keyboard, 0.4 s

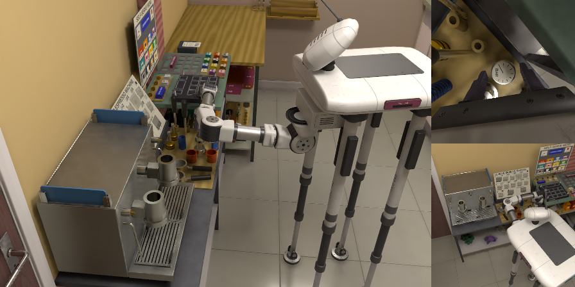R -79 1159 1817, -20 97 15, 60 0 80, 63. Base. Camera 1211, 0 57 82, 100 0 0

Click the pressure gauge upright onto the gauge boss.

> f16
